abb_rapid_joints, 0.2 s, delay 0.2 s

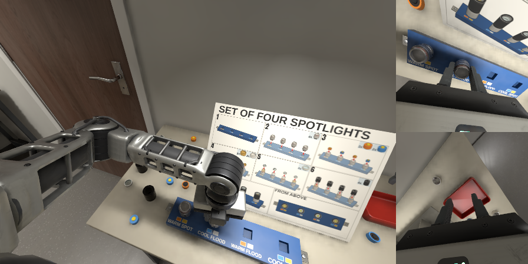R joints 84 60 -96 61 -87 78 -146, 500 -480 94, 1 0 -100, -53 -85 -1, 44. L joints 64 21 -91 117 64 -92 102, 292 21 47, 0 0 -100, 10 -99 0, 35. Torso joints 427. Base. Camera 120 23 507, 71 20 -67, 27 -96 0
T_ROB_R: MoveAbsJ [83.6,59.7,-96.2,61.4,-87.0,77.9,-146.1], vmax, fine, tool0;
T_ROB_R: g_MoveTo 43.9;
T_ROB_L: MoveAbsJ [63.7,20.6,-90.9,117.2,63.6,-92.3,102.2], vmax, fine, tool0;
T_ROB_L: g_MoveTo 34.6;
Set_torso [426.9];
Set_base [0.0,0.0,0.0];

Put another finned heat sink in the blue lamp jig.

T_ROB_L: MoveAbsJ [62.8,20.6,-91.4,116.5,62.6,-91.7,102.3], vmax, fine, tool0;
T_ROB_L: g_MoveTo 26.7;
Set_base [0.2,-0.1,0.0];
